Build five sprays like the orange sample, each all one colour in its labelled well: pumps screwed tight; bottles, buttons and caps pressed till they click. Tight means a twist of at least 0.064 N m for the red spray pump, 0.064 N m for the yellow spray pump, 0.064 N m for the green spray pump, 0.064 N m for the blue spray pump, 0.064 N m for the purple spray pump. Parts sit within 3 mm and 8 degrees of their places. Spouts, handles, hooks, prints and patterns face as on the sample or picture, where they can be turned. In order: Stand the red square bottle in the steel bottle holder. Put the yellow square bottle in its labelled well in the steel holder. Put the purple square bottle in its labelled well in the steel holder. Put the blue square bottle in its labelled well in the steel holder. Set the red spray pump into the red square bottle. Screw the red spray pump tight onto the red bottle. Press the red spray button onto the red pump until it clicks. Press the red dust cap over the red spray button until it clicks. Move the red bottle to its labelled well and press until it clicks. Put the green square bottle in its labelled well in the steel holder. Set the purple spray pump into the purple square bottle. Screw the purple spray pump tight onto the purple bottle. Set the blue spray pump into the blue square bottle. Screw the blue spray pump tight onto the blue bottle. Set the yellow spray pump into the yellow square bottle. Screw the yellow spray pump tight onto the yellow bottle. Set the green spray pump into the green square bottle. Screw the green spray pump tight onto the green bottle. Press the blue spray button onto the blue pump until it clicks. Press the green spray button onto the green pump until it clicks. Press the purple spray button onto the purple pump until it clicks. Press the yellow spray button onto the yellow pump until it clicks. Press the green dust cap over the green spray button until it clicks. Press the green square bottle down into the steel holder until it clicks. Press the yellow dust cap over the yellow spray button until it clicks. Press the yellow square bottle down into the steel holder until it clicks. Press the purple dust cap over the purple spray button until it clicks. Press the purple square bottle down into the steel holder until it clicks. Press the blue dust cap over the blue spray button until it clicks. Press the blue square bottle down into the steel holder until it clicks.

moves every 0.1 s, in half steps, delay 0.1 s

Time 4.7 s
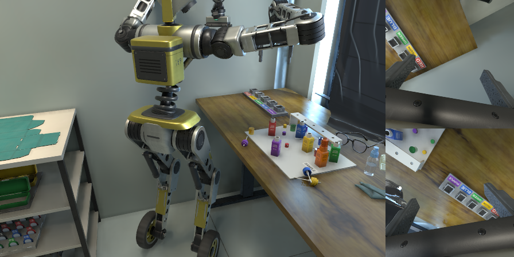C526 R586576556500600500410500544110e592533485 L530564616500600500410500544110e460494610

hold
B496500500
B486500500
B472500500
B459500500
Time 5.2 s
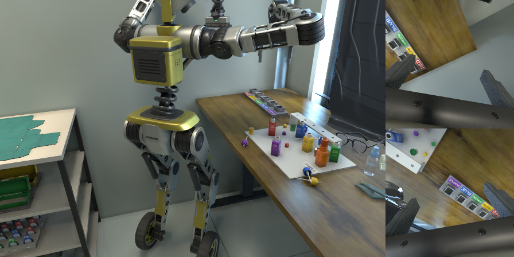C526 R585576553500600500410500544110e591533483 L529564613500600500410500544110e459494608

B449500500
B442500500
B439500500
B439500500
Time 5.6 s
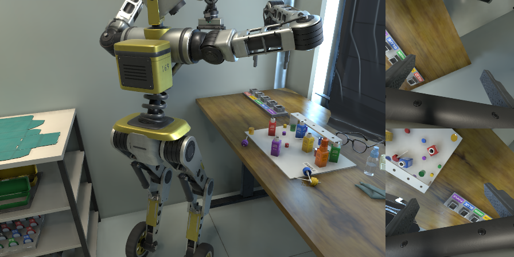C526 R575576532500600500410500544110e582533464 L519564592500600500410500544110e450494589

B443500500
B451500500
B462500500
B474500500
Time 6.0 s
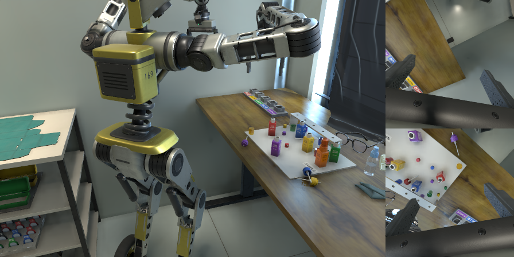C526 R564575511500600500410500544110e571532442 L508564570500600501410500544110e439493566

B487500500
B498500497
B502500490
B501500480
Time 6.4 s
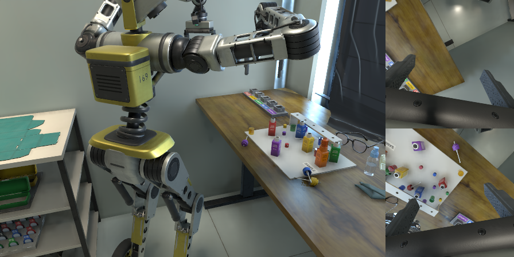C526 R562575506500600500410500544110e568532435 L507564566500600500410500544110e436493560

B500500471
R500500496 B499500462
L502500500 B499500454
B499500447
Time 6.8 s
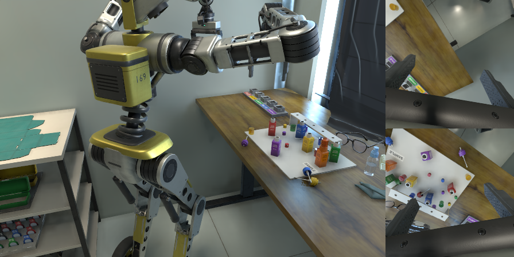C526 R564576495500600500415500553110e563532425 L514564560500600500415500553110e442493561

B500500441
B500500435
B500500429
R500500498 L500500498 B500500425
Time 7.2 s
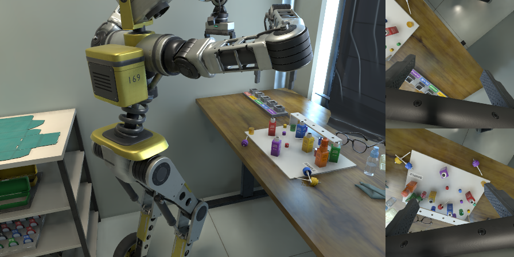C526 R564576473500600500426500568110e551532406 L528564546500600500426500568110e456494561

B500500422
B500500420
B500500419
B500500419
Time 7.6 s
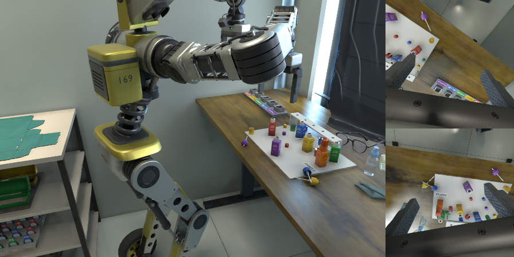C526 R558576445500600500445500583110e529532384 L540564525500600500445500583110e474494556

B500500421
L500500500 B500500423
B500500426
B500500431
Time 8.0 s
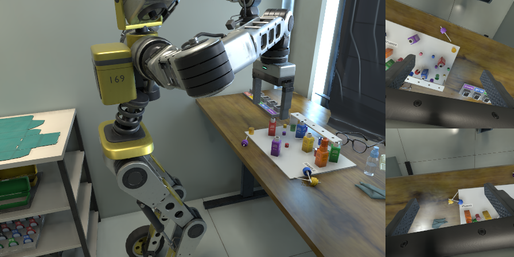C526 R546576420500600500466500594110e503532367 L548564502500600500466500594110e491494548

B500500436
B500500442
B500500449
B500500458
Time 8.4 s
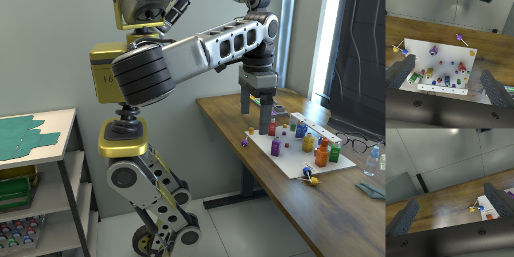C526 R532576403500600500484500599110e479532359 L549564483500600500484500599110e503494538

R500500502 L500500502 B500500466
B500500474
B500500483
R502500502 L500500502 B500500492
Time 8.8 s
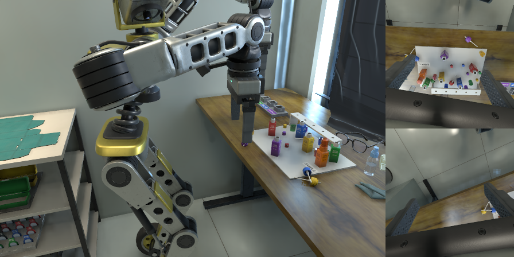C526 R524576395500600500494500600110e465532356 L549564474500600500494500600110e508494532

B502500492
B508500482
R500500498 B514500466
B519499451
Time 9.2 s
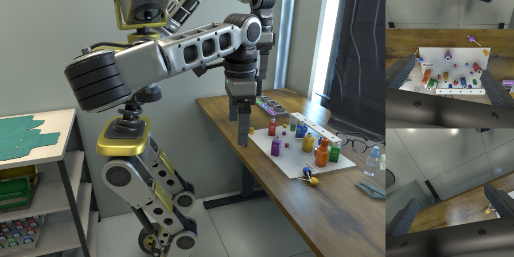C526 R522575393500600500498500600110e462533355 L550564470501600500498500600110e511493530

R498500498 L502500498 B523498440
L500500496 B527498433
B528499430
B527499431
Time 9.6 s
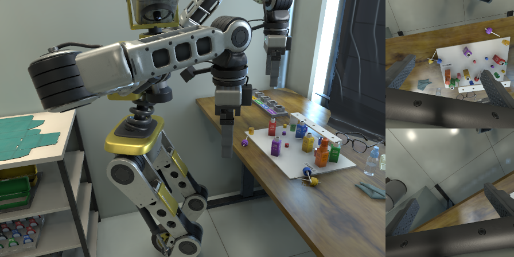C526 R514575380500600500517500599110e449532355 L556564450500600500517500599110e528494518

B525498435
B522498443
B518499455
R500500500 L500500502 B512500470
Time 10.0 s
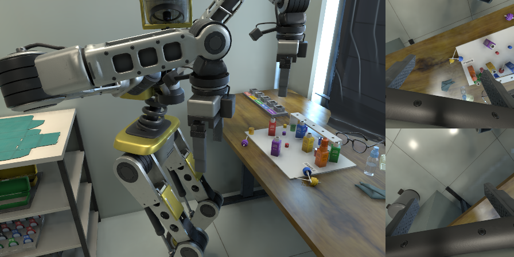C526 R504576368500600500535500594110e435532357 L559564430500600500535500594110e545494501

B505500485
R502500502 L500498504
hold
hold
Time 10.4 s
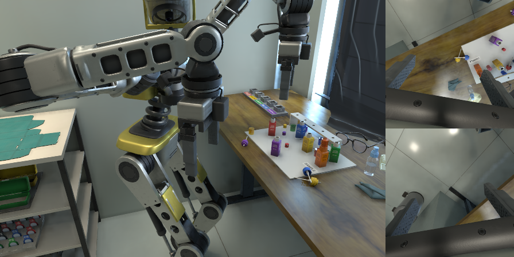C526 R502576367500600500539500592110e431532357 L559564426500600500539500592110e549494496

hold
hold
L501504526500492500460
L504510554500484500460
L507514580500476500460
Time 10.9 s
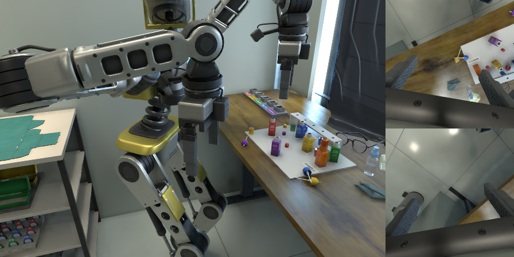C526 R502576367500600500539500592110e431533357 L559564428500600500537500593090e549493498

L507516596500472500474
L509520610500468500500e511482596
L508524616500466500500e527502609
L508530616502466502500e536524613
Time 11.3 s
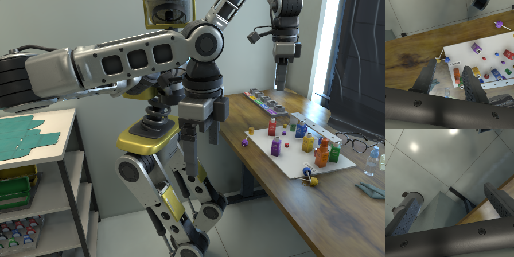C526 R502576367500600500539500592110e431533357 L560568448501600499517500599044e551488516

L508538614502468502500e538542615
L509548610502472500500e536554613
L507556606502476500500e535568609
L507564600502480500500e533588609
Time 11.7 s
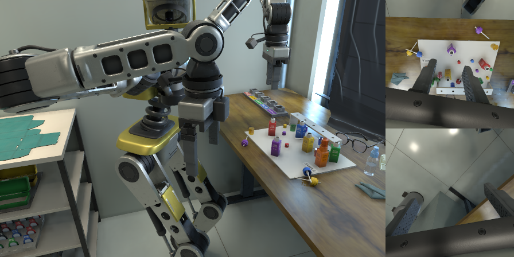C526 R502576367500600500539500592110e431533357 L562576473500600500493500600044e558496541

L507570594500482500500e525606605
L507570584500484500500e511610594
L506562572502486500500e498592578
L504548554502490500500e488566558
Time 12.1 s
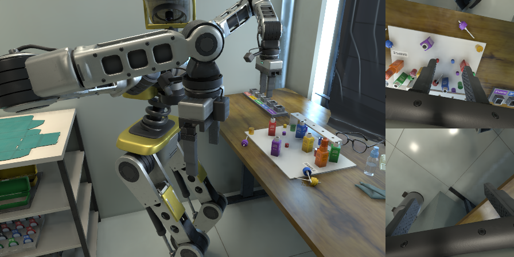C526 R502576367500600500539500592110e431533357 L563591494500600499479501598044e563518564

L503534538e487546540
L501518520500498500500e491526520
Le498510506
hold
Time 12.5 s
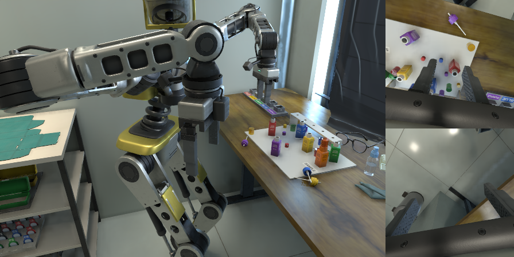C526 R502575367500600500539500592110e431533357 L564599503500600499474500597044e560529573

hold
L510510506502482498500
L520524513502464498500e500522510
L527536521500448500500e493536520
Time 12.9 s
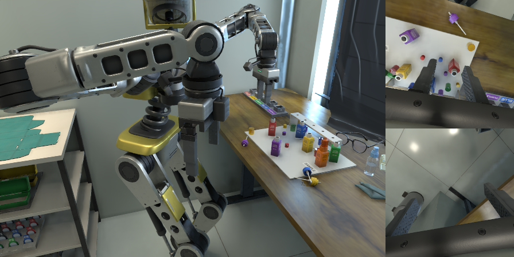C526 R502576367500600500539500592110e431533357 L564600503500600500469500595044e561530574

L531544525500434500500
L535548527500426500500
L537550529500424500500e489534518
L535548529500428500500
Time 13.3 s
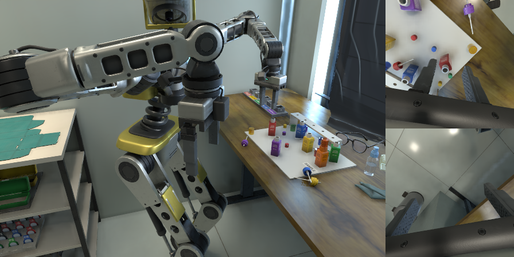C526 R502576367500600500539500592110e431533357 L571609508500600500430500571044e559537577

L531542525500436498500
L523532519500452498500
L516522513500466500500
L508510506500482500500
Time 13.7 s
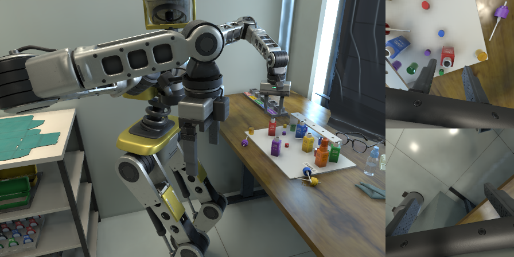C526 R502576367500600500539500592110e431533357 L578618514500600500405500531044e557542580

hold
R500500500 L500500500
hold
L500504500
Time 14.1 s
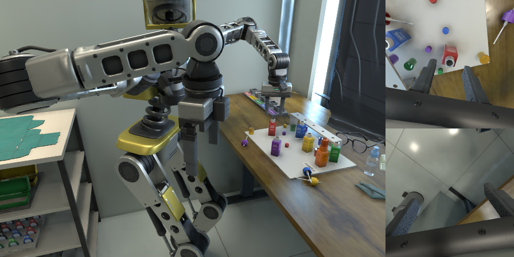C526 R502576367500600500539500592110e432533357 L579619515500600500403500523044e557542580

L500518500
L500532500500502500500
L500542500e508518494
L500544500
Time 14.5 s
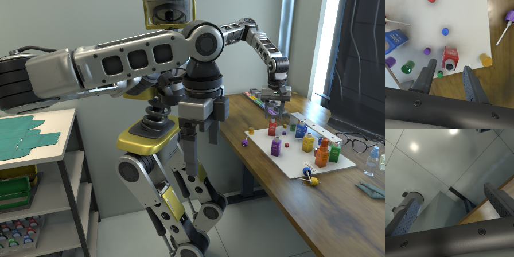C526 R502576367500600500539500592110e432533357 L579624515500600500403500524044e558543579

L500538500
L500528500
L500516500
hold
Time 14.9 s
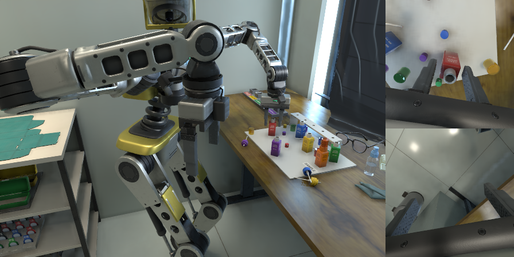C526 R502576367500600500539500592110e432533357 L579632515500600500403500524044e560546577

hold
L500498500500500500460
L500498500500500500460
L500500500500500500473
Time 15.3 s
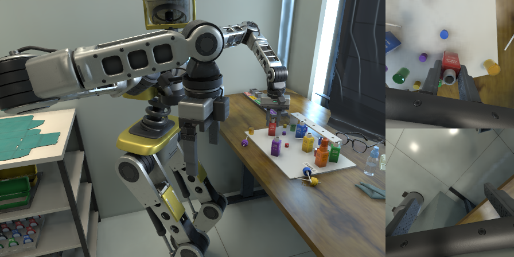C526 R502576367500600500539500592110e432533357 L579632515500600500403500524027e560546577

hold
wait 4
L502480504
L503462516500498500500
L508460548500494500500
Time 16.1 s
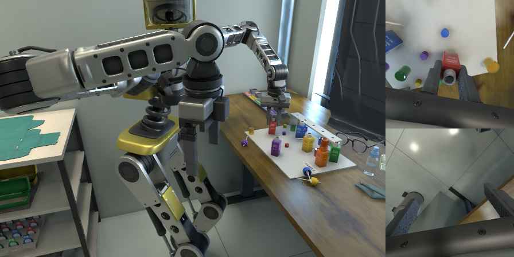C526 R502576367500600500539500592110e432533357 L579629515500600500403500524027e559546578

L513472582500488500500
L517482607500484500500
L520488619500482500500
L520494623502482500500
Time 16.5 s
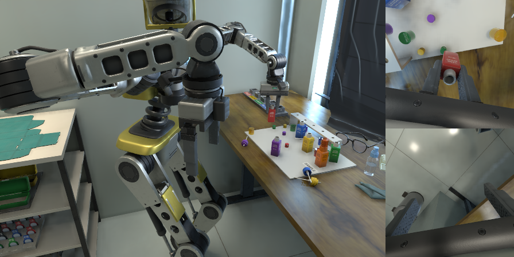C526 R502576367500600500539500592110e432533357 L582623534500600500401500515027e545548590

L520496623502484500500
L520496623502482500500e433520522
L520496623500482500500e443518516
L522496623500482500500e456516511
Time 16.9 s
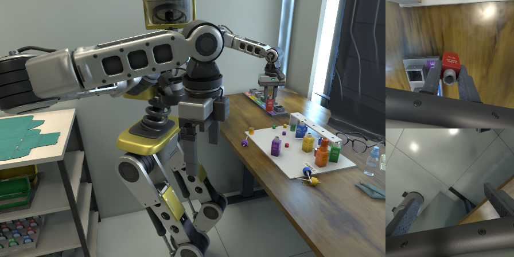C526 R502576367500600500539500592110e432533357 L586622561500600500400500501027e527552597

L522496623502482500500
L520496619502482500500
L518496617502484500500
L519496607502486498500
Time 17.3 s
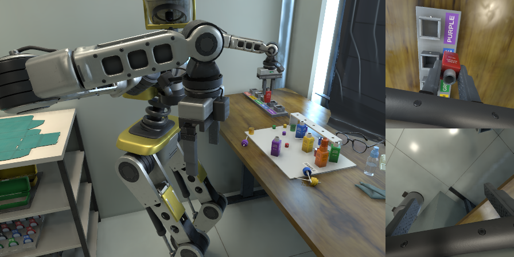C526 R502576367500600500539500592110e432533357 L590621588500600500401500488027e520554599

L519496595502486498500e514504496
L516498575502488500500
L510498552500492500500
L505500526
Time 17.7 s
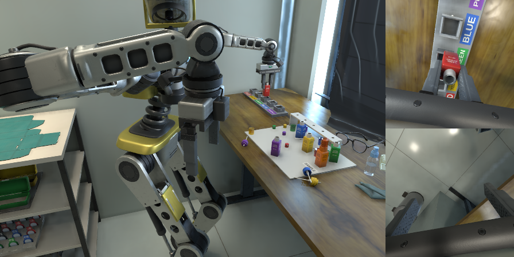C526 R502576367500600500539500592110e431532357 L594621607500600500402500478027e522554598

L502498508
L500500500502500500500
hold
hold
